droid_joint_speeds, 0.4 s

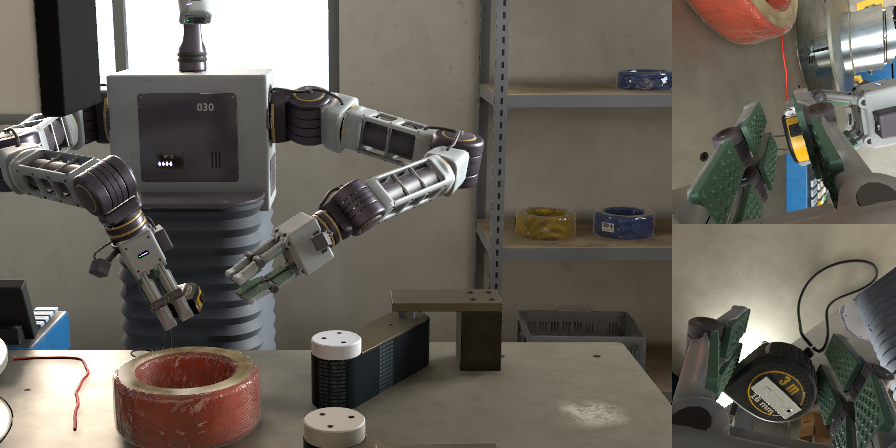R joints 83 8 -80 51 -78 87 -71, 664 53 97, -22 35 -91, -91 -41 6, 67. L joints 66 63 -73 99 -57 34 -140, 666 180 138, 43 -78 -45, 26 -37 89, 26. Torso joints 267. Camera 2207 357 576, -98 -2 -22, -2 100 -1

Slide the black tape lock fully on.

[0.04, -0.11, -0.10, -0.10, -0.13, 0.05, -0.51, 0.48, 0.45, 0.06, -0.39, 0.17, -0.58, 0.24, 0.75, 0.84, -0.002]
